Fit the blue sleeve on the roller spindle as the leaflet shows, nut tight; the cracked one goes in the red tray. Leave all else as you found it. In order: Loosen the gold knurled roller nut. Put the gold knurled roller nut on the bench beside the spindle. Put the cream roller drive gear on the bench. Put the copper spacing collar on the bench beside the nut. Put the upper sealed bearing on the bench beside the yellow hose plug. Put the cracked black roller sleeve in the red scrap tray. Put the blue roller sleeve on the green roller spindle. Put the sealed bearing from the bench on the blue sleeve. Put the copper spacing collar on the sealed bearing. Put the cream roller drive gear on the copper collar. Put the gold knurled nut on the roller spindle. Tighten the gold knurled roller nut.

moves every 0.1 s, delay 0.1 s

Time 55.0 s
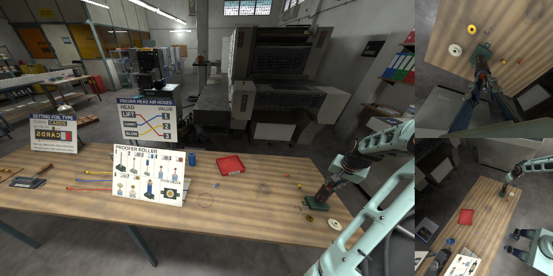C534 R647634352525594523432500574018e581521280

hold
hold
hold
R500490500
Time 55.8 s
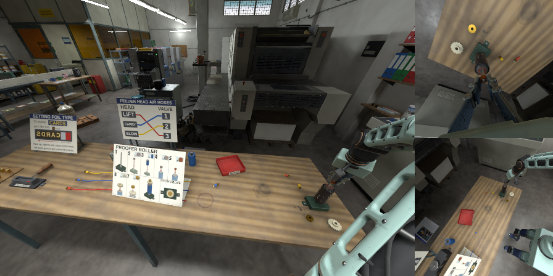C534 R647624352525594523432500574018e578518278

R477472497
R463486496
R454502495
R454516494e479490492
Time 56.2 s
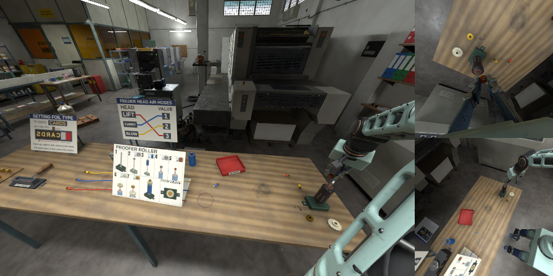C534 R635615351526594524433500574018e568512274

R459526494
R470537495
R479544498
R489549499
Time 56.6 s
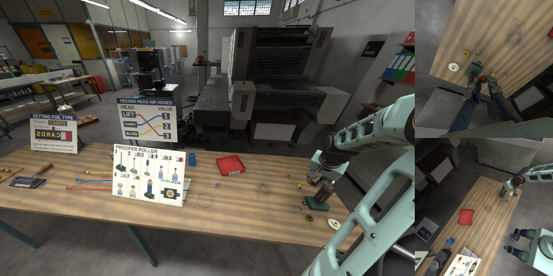C534 R619628349526594523432500574018e562509273

R496550500
R498551500
R499550500
R500550499
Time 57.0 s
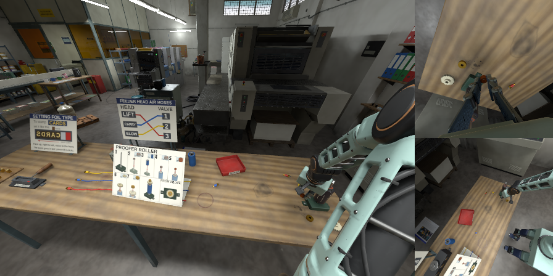C534 R617651349525594523432500574018e568516284

R501548499
R501539500
R500529500
R500518499
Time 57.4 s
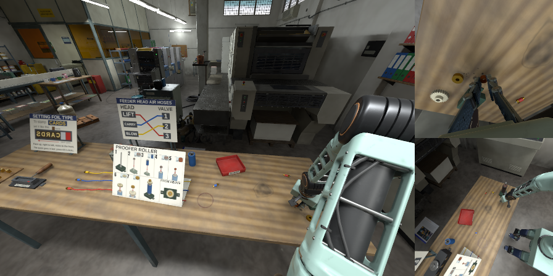C534 R617670349525594523432500574018e572526299

R500511499
hold
R500501500
hold
hold
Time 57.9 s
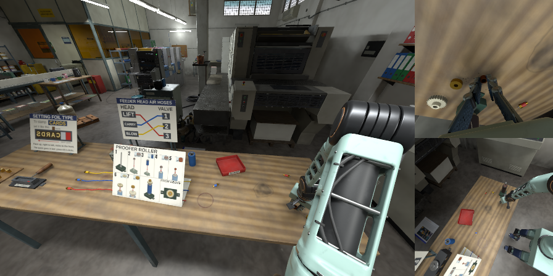C534 R617674349525594524432500574018e572530304

R500500500500500500514
hold
hold
hold
hold
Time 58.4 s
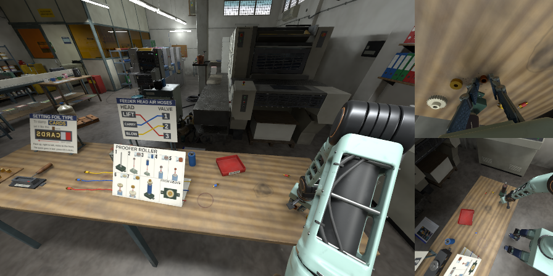C534 R617674349525594524432500574032e572530304

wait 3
R500492500
R500482500
R500466500
R500454500
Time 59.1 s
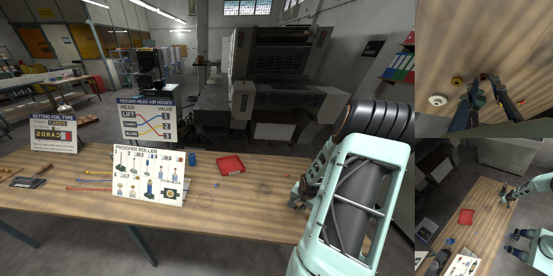C534 R617670349525594524432500574032e571527301

R500448500e495473459
R500446501
R501445501
R501445501500500500503
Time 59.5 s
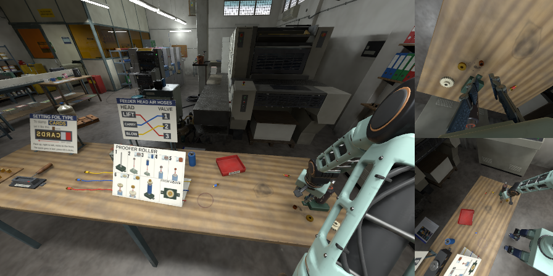C534 R617648349526594524432500574032e568516285

R506446501500500500503
R514450503500500501505
R527457505
R538467506500500501506
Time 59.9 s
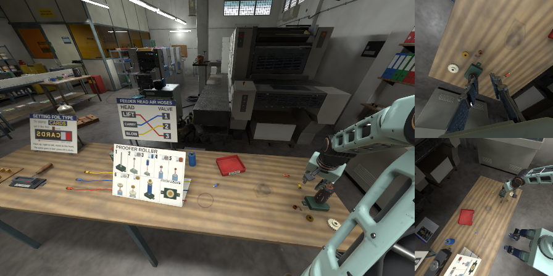C534 R620625349526594524433500574039e562509272

R548480507500500500500
R551494507500500500504
R543515506
R532532504
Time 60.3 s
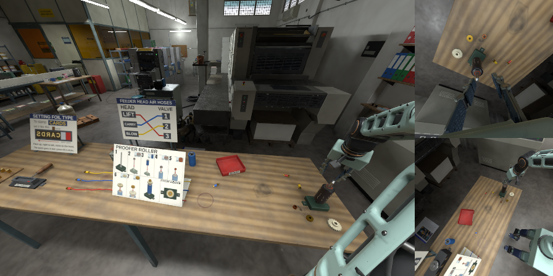C534 R639615352525594523432500574048e571513274

R517541502e523517511
R505541501e516513509
R499532500e509509508
R499520500e504505506
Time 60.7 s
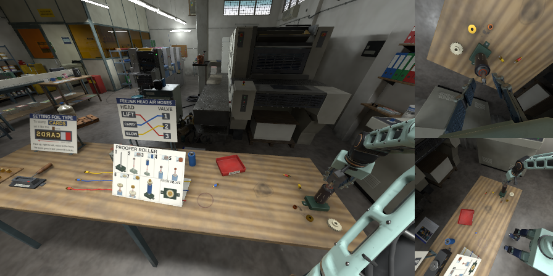C534 R648631352524594523433499574048e581520279

R499509500500500499500e502502503
hold
hold
R500500500500500500460
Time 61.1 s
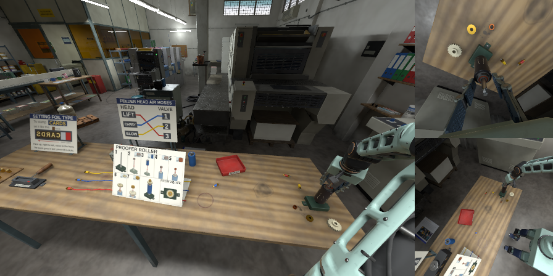C534 R647637353525594523432500574048e583522280

R500500500500500500460
R500500500500500500460
R500500500500500500465
hold
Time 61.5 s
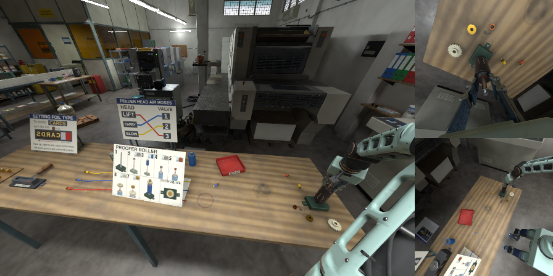C534 R647637352525594523432500574031e583522280

hold
hold
hold
R500493500
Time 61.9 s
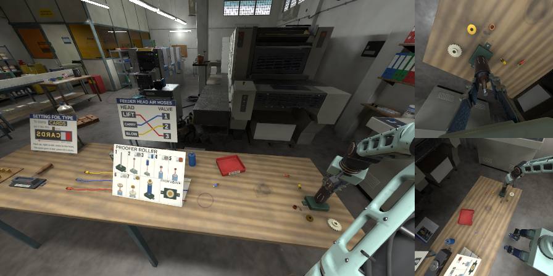C534 R647637353525594523432500574030e583522280

R500485500
R500476500
R500471500
R500470500
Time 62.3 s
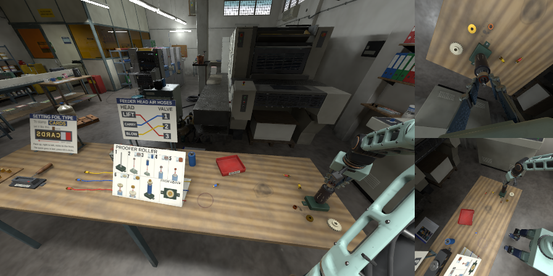C534 R647629352526594523432500574030e581520279

R498469502
R490470507
R481473513
R470486520
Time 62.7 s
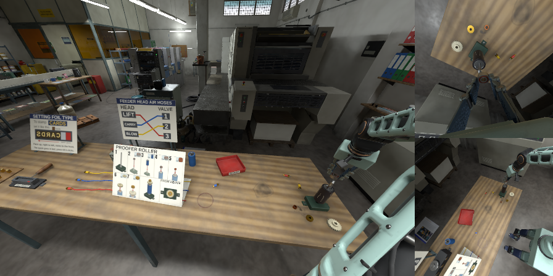C534 R644616355525594523433500574030e576516276

R462502526
R462517526
R466526524
R473536517
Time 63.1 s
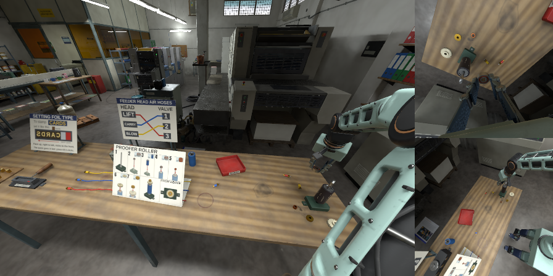C534 R629618365526594523433500574030e570515280

R481544512
R490549507e510515519
R496551502
R499551500
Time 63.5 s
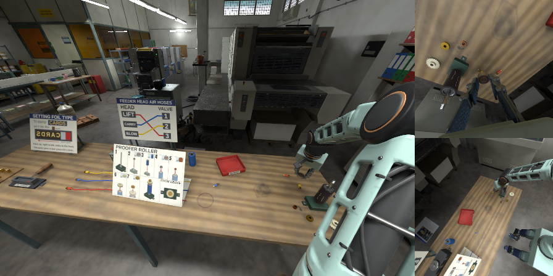C534 R622638370526594523433500574030e571519289

R499550500
R500550500
R500549499
R500540499
